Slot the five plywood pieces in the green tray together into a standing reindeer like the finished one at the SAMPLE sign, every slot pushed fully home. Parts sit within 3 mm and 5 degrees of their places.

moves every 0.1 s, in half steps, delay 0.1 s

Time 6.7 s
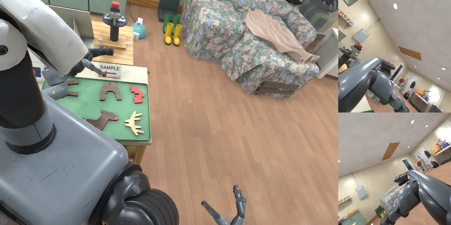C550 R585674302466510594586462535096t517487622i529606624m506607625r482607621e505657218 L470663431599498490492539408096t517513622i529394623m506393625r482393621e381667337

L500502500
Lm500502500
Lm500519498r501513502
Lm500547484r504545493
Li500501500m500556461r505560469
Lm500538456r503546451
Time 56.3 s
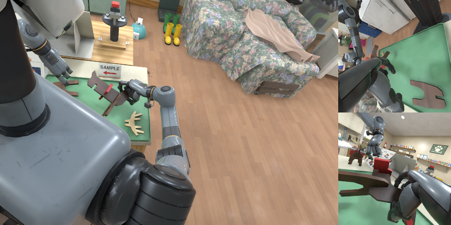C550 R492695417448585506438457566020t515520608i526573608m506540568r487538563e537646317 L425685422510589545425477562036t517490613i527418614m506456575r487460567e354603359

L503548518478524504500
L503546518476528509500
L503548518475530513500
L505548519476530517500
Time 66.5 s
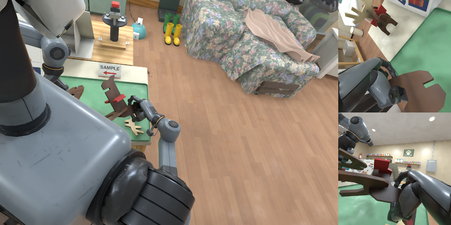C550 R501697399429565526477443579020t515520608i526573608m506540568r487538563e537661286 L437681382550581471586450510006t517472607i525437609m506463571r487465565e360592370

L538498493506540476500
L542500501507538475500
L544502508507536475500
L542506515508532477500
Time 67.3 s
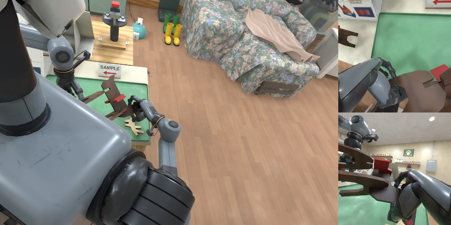C550 R501697399429565526477443579020t515520608i526573608m506540568r487538563e537661286 L452683386556568453560427467006t517472607i525437609m506463571r487465565e362600372

hold
hold
hold
hold
L499500498501500496500
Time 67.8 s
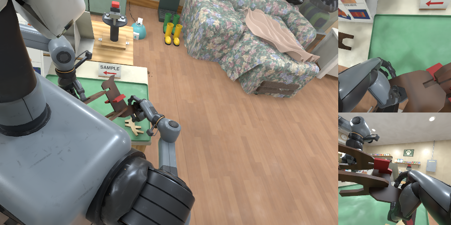C550 R502697399429565526477443579020t515520608i526573608m506540568r487538563e537661286 L453683386556568453559427466006t517472607i525437609m506463571r487465565e362600372

L499500496501502496500
L504500501
L511498509499500498500
L513498515
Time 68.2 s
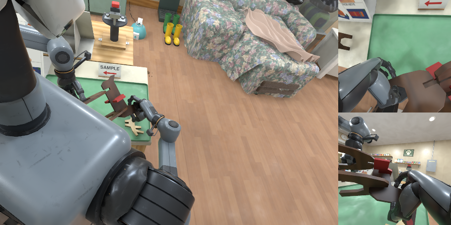C550 R501697399429565526477443579020t515520608i526573608m506540568r487538563e537661286 L453683386557567452557426465006t517472607i525437609m506463571r487465565e362601372

L513500517
L513500515
L512500513
L510498512
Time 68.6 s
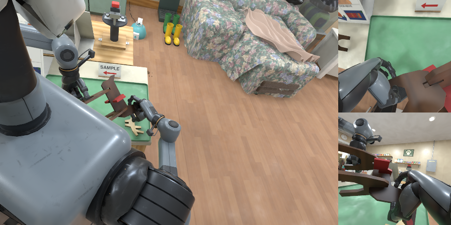C550 R501697399429565526477443579020t515520608i526573608m506540568r487538563e537661286 L456683390558566452557425465005t517472607i525437609m506463571r487465565e364604374

L509498508
L506500507
L505500505
L503500503
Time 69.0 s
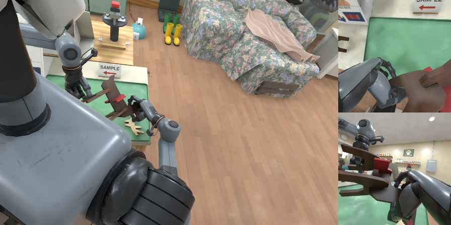C550 R501697399429565526477443579020t515520608i526573608m506540568r487538563e537661286 L458683391558566452557426465005t517472607i525437609m506463571r487465565e365606375

hold
hold
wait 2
L504500505
L507500510
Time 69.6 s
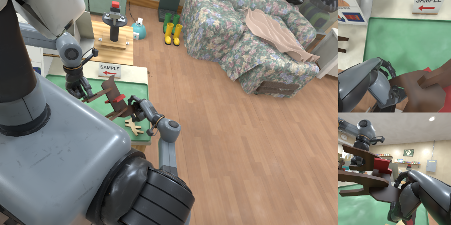C550 R501697399429565526477443579020t515520608i526573608m506540568r487538563e537661286 L458683392558566452557426465005t517472607i525437609m506463571r487465565e366606375

L509500510
L509500510
L509500510
L509500510
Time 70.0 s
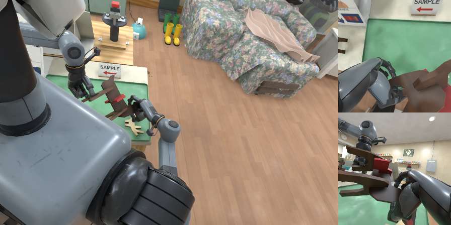C550 R501697399429565526477443579020t515520608i526573608m506540568r487538563e537661286 L460683394558566452557426465005t517472607i525437609m506463571r487465565e368608376

L507500509
L506498507
hold
hold
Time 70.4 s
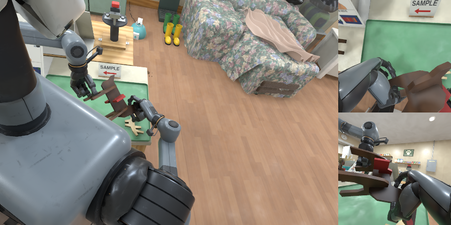C550 R502697399429565526477443579020t515520608i526573608m506540568r487538563e537661286 L462683396557566452557426465005t516472607i525437609m506463571r487465565e369610377

hold
Lt501492497i499508496m500501501r500501501
Lt500499500i500501500m500500501r500500501
L500500500t500501500i500499500m500500499r500500499
Lt500502500i500498500m500499499r500499499
Lt500503501i500498500
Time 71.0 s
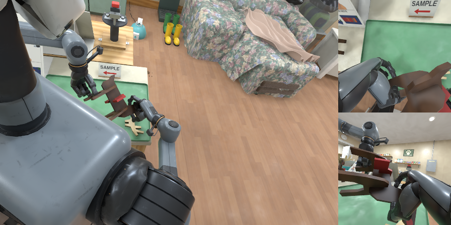C550 R502697399429565526477443579020t515520608i526573608m506540568r487538563e537661286 L462683396558566452557426465008t516474608i526435609m506463571r487465565e369610377

Lt500504501i500498500
Lt501508501i501491500m500498502r500498501
Lt501507499i501491499m500496503r500497501
Rm500498502r500498502 Lt501505499r500497501
Lm500496502r500498501
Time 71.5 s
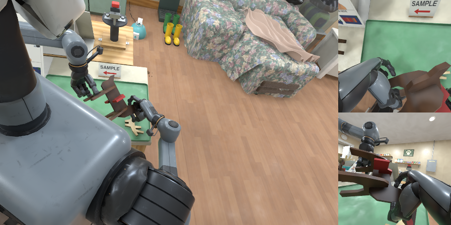C550 R501697399429565526477443579020t515520608i526573608m506540569r487537563e537661286 L462683396558566452557426465022t517482608i526426609m506460573r487462566e369610377

Rm500498503r500497502 Li500499500
Rm500498503r500497502 Lr500499501
hold
Rr500498502
Rr500498503
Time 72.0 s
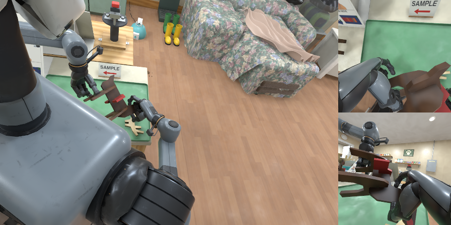C550 R501697399429565526477443579018t515520608i526573608m506536573r488531569e537661286 L462683396558566452557426465026t517483608i527425609m506457575r487460567e369610377

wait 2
R508492512 L491490505
R518486526500500500500 L478480510
R519484530500496492500 L465474508
R512486528501490483500 L453470503
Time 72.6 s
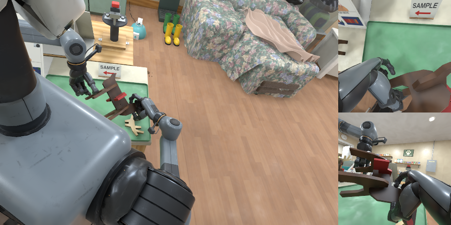C550 R504695403430566526476444579018t515520608i526573608m506536573r488531569e540659290 L459680397558566452557426465026t517483608i527424609m506457575r487460567e366605376

R504484528504486476500 L441470504
R499480532506484471500 L432472509
R490482536506482469500 L430478516498502501500
R483484542505482467500 L435484521
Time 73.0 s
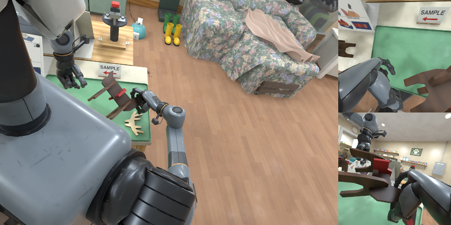C550 R505692409441578521457448574018t515520608i526573608m506536573r488531569e545653301 L445674399558567453557426465026t517483608i527424609m506457575r487460567e360589370

R473486545505484467500 L447488519
R468486547505484467500 L458490512
R459488547506482469500 L476494505
R451490547506482469500 L492498500
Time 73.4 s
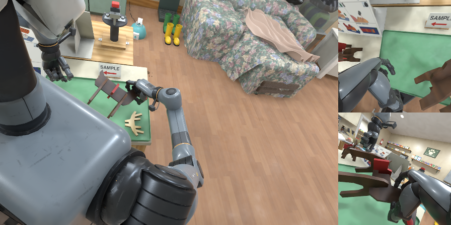C550 R499690419460590517436459565018t515520608i526573609m506536573r488531569e545644315 L435672403557566452557426465026t517483608i527424609m506457575r487460567e360579367

R449496546505484467500
R450498543504484470500
R456500535505486474500
R463502525506488476500
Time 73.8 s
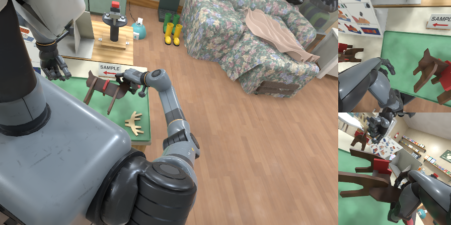C550 R489690429479596516420473554018t515520608i526573609m506536573r488531569e537634329 L434672403558566452557426465026t517483608i527424609m506457575r487460567e360579367

R473504516503490480500
R482504509502490485500
R493502504
hold
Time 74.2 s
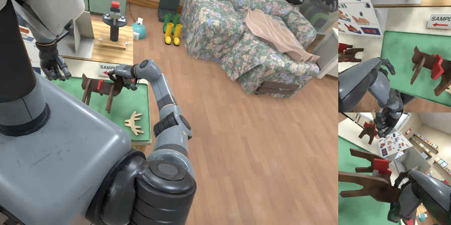C550 R484692433492598518413484547018t515520608i526573609m506536573r488531569e532629334 L434672403558566452557426465026t517483608i527424609m506457575r487460567e360579367

R500498500500500500500
hold
hold
R499498498
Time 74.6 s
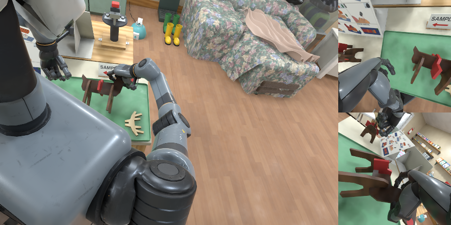C550 R484692433492598518413485547018t515520608i526573609m506536573r488531569e531629334 L434672403558566452557426465026t517483608i527424609m506457575r487460567e360579367

R499498498501500502500
R500498492505500503500
R500496485511502503500
R500494479517502501500
R499492473521500500500
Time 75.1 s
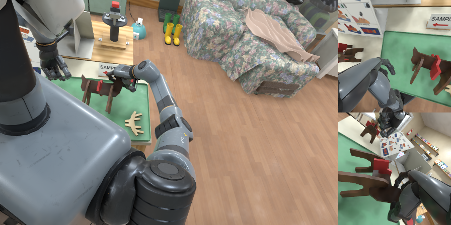C550 R484691431492597524414481547018t515520608i526573609m506536573r488531569e537634329 L434672403558566452557425466026t517483608i527424609m506457575r487460567e360579367

R497490468527500499500e541540447
R496486464529500498500
R495486460530500498500r500502498
R496488457532500497500
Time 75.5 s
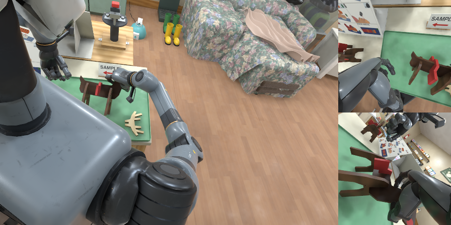C550 R483688425494590544413474542018t515520608i526573608m506536573r488531569e547641317 L434672403558566452557425465026t517483608i527424609m506457575r487460567e360579367

R496490455532500497500r500501499
R496492455532500497500
R495494460530502498500
R496496466527502499500
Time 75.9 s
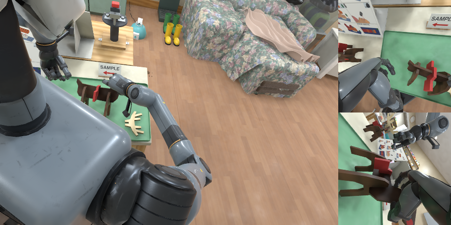C550 R482684416497576565413466536018t515520608i526573608m506536573r488533568e552647304 L434672403558566452557426465026t517483608i527424609m506457575r487460567e360579367

R497498474520500498500
R497500482514500498500
R500500492
R499500498502500499500
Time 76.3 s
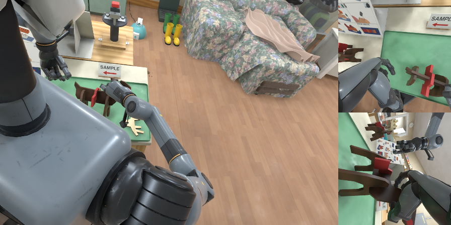C550 R482684412498567574413463531018t515520608i526573608m506536573r488533568e553649298 L434672403558566452557426465026t517483608i527424609m506457575r487460567e360579367

hold
hold
R500500492506500500500e512496497
R497498482515500500500e524488495
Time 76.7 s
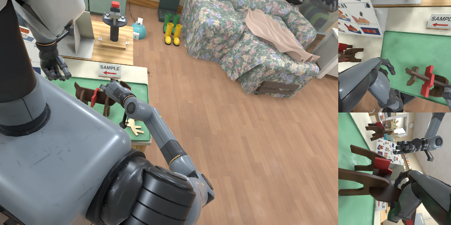C550 R482683411498565576413462530018t515520608i526573608m506536573r488533568e554649298 L434672403558566452557426465026t517483608i527424609m506457575r487460567e360579367

R497498474520502498500e544462510
R501500468524504497500
R503504466528502496500
R498504465529502498500
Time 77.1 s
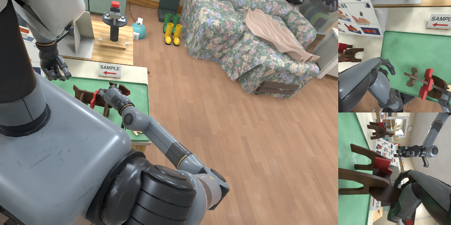C550 R482683405501551586412459525018t515520608i526573608m506536573r488533568e563641299 L434672403558566452557426465026t517483608i527424609m506457575r487460567e360579367

R499506467529502498500
R497508468526502497500
R498506471524502497500
R497506474520502498500
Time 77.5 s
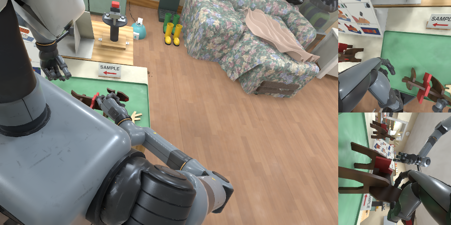C550 R481684398504530595412456517018t515520608i526573608m506536573r488533568e563643296 L434672403558566452557426465026t517483608i527424609m506457575r487460567e360579367

R499506482516502498500
R498506486512500499500
R500504492508500500500
R501502496
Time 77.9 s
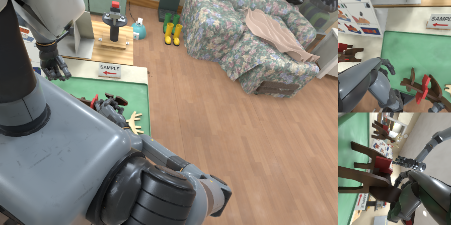C550 R481685395504523597411456514018t515520608i526573608m506536573r488533568e562644295 L434672403558566452557426465026t517483608i527424609m506457575r487460567e360579367

R499500498502502499500
R499500498
hold
hold
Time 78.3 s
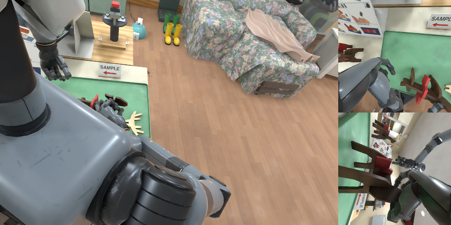C550 R481685395505522597411456514019t516519608i526573608m506536573r488533568e562644294 L434672403558566452557426465026t517483608i527424609m506457575r487460567e360579367

Rt502508498i500492497
Rt499500500i500499500
Rt500499500i500501500
Rt500498500i500502500
Rt500498500i500502500
Rt500497500i500502500
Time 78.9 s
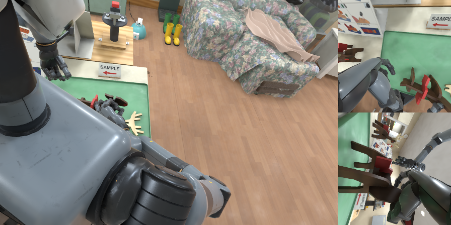C550 R481685395505522597411456514022t515517608i527575608m506536573r488533568e562644294 L434672403558566452557426465026t517483608i527424609m506457575r487460567e360579367

Rt501492506i501506506m500503501r500503500
Rm500505501r500504500
Ri500505505m500505501r500504500
R500500500t501499501m500504501r500504500
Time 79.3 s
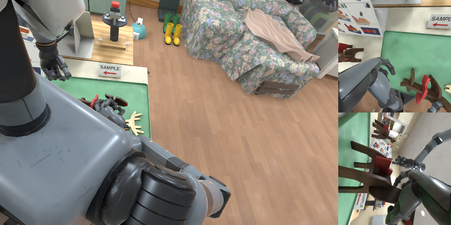C550 R481685395505522597411456515035t516509614i527582615m506541574r487537567e562644294 L434672403558566452557426465026t517483608i527424609m506457575r487460567e360579367

Rm500503501r500503499
hold
Rr500501500
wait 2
R502496485
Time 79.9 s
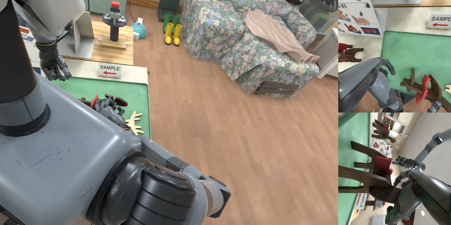C550 R481685395505522597411456515037t517510614i527583615m506544575r487540567e562644294 L434672403558566452557426465026t517483608i527424609m506457575r487460567e360579367

R506492469498498501500
R522490460490496503500
R540490457482496503500
R558490456477496498500
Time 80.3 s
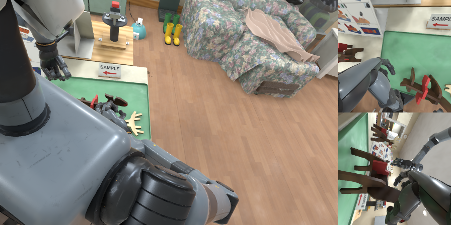C550 R485683387503529596411456516037t517510614i527583615m506544575r487540567e569640288 L434672403558566452557425465026t517483608i527424609m506457575r487460567e360579367

R570490455474496495500
R582492454473500491500
R589494456470502488500
R593496463465504487500
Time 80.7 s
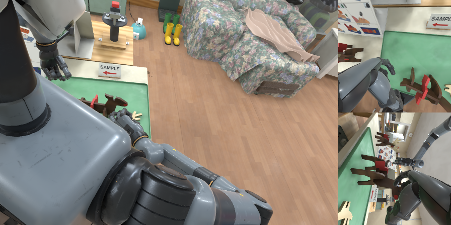C550 R503682376504548587409466523037t517510614i527583615m506544575r487540567e581624278 L434672403558566452557425466026t517483608i527424609m506457575r487460567e360579367

R596502471463506486500
R593510482459510489500
R589518498456512492500e510466476
R568528518455512496500e498506499
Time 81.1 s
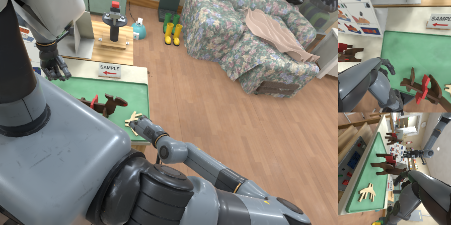C550 R523685371514572568409483537037t517510614i527583615m506544575r487540567e586611271 L434672403558566452557426465026t517483608i527424609m506457575r487460567e360579367

R544538537455512502500
R515544560455510509500
R484546575458508512500
R458546579462506513500
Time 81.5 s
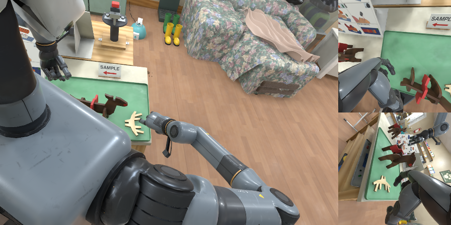C550 R527695382513591540412492548037t517510614i527583615m506544575r487540567e583619285 L434672403557566452557426465026t517483608i527424609m506457575r487460567e360579367

R446542574466506512500
R440536567470506511500
R440532559474506510500
R445528549476506509500
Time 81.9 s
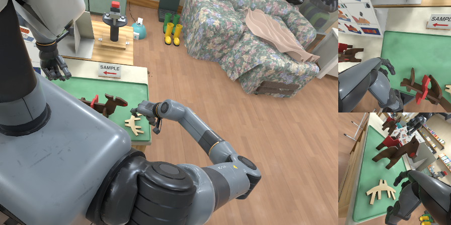C550 R514704396505599516415496553037t517510614i527583615m506544575r487540567e571627307 L434672403558566452557426465026t517483608i527424609m506457575r487460567e360579367

R455524540479506508500
R468518528483506507500
R478512519487506504500
R488506510492504502500
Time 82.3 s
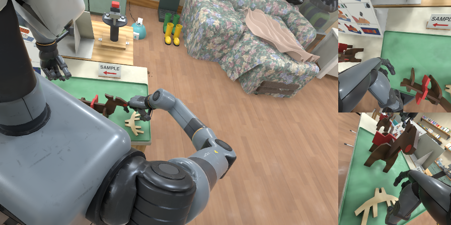C550 R506708403500600501418500557037t517510614i527583615m506544575r487540567e561630317 L434672403558566452557426465026t517483608i527424609m506457575r487460567e360579367

R496502501498502501500
hold
hold
hold
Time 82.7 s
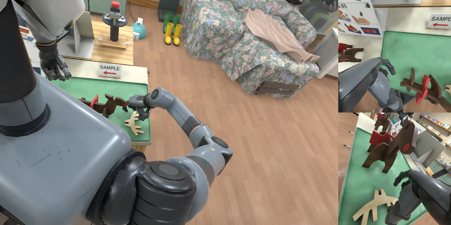C550 R505708403500600500418500557037t517510614i527583615m506544575r487540567e560630318 L434672403558566452557426465026t517483608i527424609m506457575r487460567e360579367

hold
R501518502t501505494i500495494
R501536502
R501544502t500505495i500496495
R501542502501502502500t500504498i500496498
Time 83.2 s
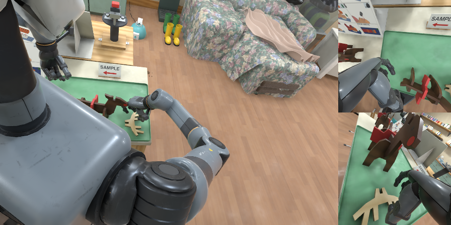C550 R506713403500600500418500557030t518514609i527578610m506544575r487540567e557633318 L434672403558566452557426465026t517483608i527424609m506457575r487460567e360579367

R500534500t500504500m500500499r500500499
R499526498502500499500t500502500i500498500m500501500r500501500
R500518500t500503499i500497499m500500499r500500499
R500514500t500500499i500500501m500500501r500500501
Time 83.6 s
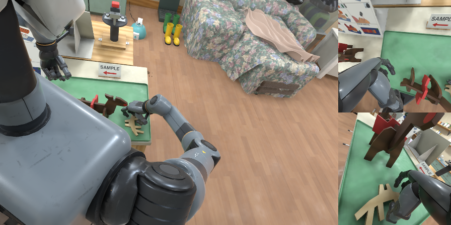C550 R506721403500600501418499558025t518518608i527575609m506544574r487540567e553636317 L434672403558566452557426465026t517483608i527424609m506457575r487460567e360579367

R500512500i500500501
R500508500t500499500
R502506499i500501500
Rr500500499
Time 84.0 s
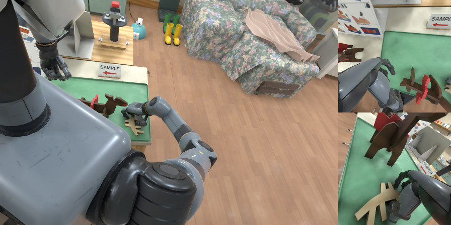C550 R505722403499600501418499558024t517518607i526573609m506544575r487540567e552637318 L434672403558566452557426465026t517483608i527424609m506457575r487460567e360579367

Ri500502501
hold
Rt500502501i500498501
Rt500504501i500496501
hold
Rt500504500i500495500
Rt500504500i500495500
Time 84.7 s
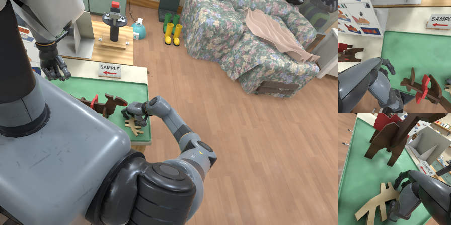C550 R505722403499600501418499558020t517520608i526571609m506544575r487540566e552637318 L434672403558566452557426465026t517483608i527424609m506457575r487460567e360579367

Ri500495500
Rt500503500i500495500
Rt500503500i500495500
Rt500504500i500495500
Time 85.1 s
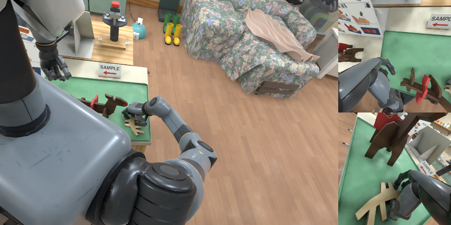C550 R506722403500600501418499558015t518523607i526565609m506544575r487540566e552637318 L434672403558566452557426465026t517483608i527424609m506457575r487460567e360579367

Rt500504500i500495500
Rt500501500i500500501
Rt501505499i500495498m500500498r500500499
Rt501511496i499490494m500500497r500500497
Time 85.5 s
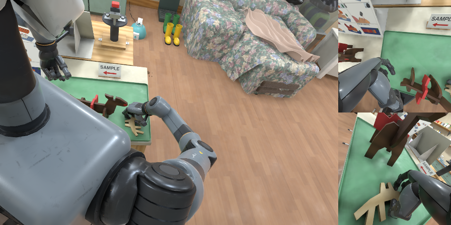C550 R505722403499600501418499558011t517525607i525563609m506544575r487540566e552637318 L434672403558566452557426465026t517483608i527424609m506457575r487460567e360579367

Rt502516494i499485492m500500497
Rm500500497r500500497
Rt502516494i499483491m500500497r500500497
Rm500500497r500500497
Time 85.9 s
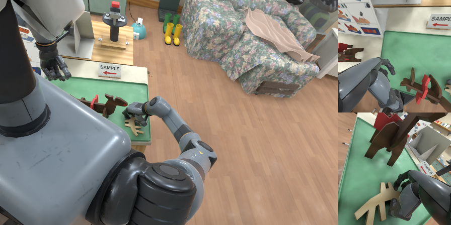C550 R506722403499600501418499558010t517527608i525563609m506544571r487540563e552637318 L434672403558566452557426465026t517483608i527424609m506457575r487460567e360579367

Rt502516493m500500497r500500497
hold
Rm500496500r500498502
Rm500496500
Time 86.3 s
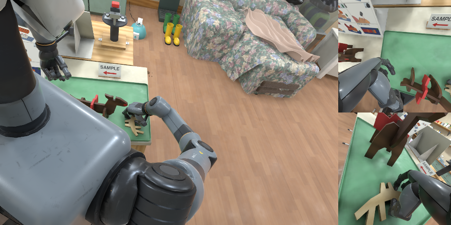C550 R506722403499600501418499558010t517527608i525563609m506543568r487540560e552637318 L434672403558566452557426465026t517483608i527424609m506457575r487460567e360579367

Rm500497501r500498503
Rm500497502r500498502
Rr500498502
Rm500498502r500498502
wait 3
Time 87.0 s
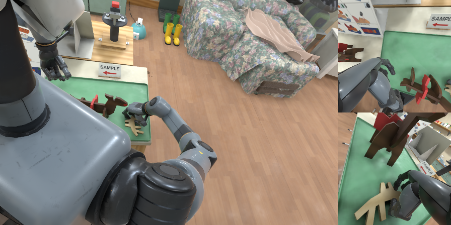C550 R506722403499600501418499558007t517527608i525563609m506537571r487535565e552637318 L434672403558566452557426465026t517483608i527424609m506457575r487460567e360579367

hold
R502502499
R502498499
R502494499
R500488500
R499482498
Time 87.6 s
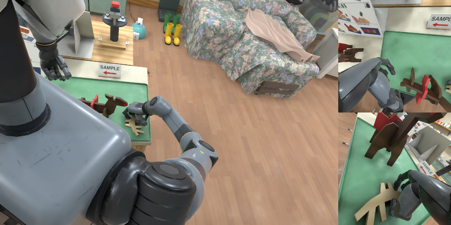C550 R506721403500600501418499558007t517527608i525563609m506537571r487535565e553636317 L434672403558566452557426466026t517483608i527424609m506457575r487460567e360579367

R499476498
R500466500
R500456500
R502454499
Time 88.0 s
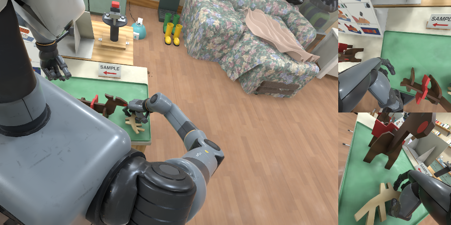C550 R506714403500600501418499558007t517527608i525563609m506537571r487535565e558633317 L434672403558566452557426465026t517483608i527424609m506457575r487460567e360579367

R500460500
R500474500
hold
hold
